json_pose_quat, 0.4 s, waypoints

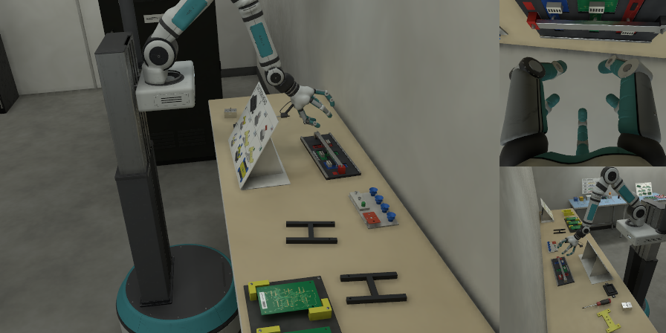R 652 -28 200, 73 -4 -68, 53 66 53, 88, tips 0 -52 147, 49 -16 147, 31 42 147, -31 42 147, -49 -16 147. Base. Camera 228 -1739 977, 6 87 -50, 99 -10 -5
{"arm": {"position": [0.652, -0.028, 0.200], "rotation": [0.368, 0.384, 0.834, 0.148], "gripper": 0.088, "thumb": [0.000, -0.052, 0.147], "index": [0.049, -0.016, 0.147], "middle": [0.031, 0.042, 0.147], "ring": [-0.031, 0.042, 0.147], "little": [-0.049, -0.016, 0.147]}, "base": [0.000, 0.000, 0.000]}

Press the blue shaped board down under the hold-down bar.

{"arm": {"position": [0.672, -0.095, 0.139], "rotation": [0.313, 0.400, 0.857, 0.090], "gripper": 0.104, "thumb": [0.000, -0.060, 0.147], "index": [0.057, -0.019, 0.147], "middle": [0.034, 0.048, 0.147], "ring": [-0.035, 0.048, 0.147], "little": [-0.056, -0.018, 0.147]}}
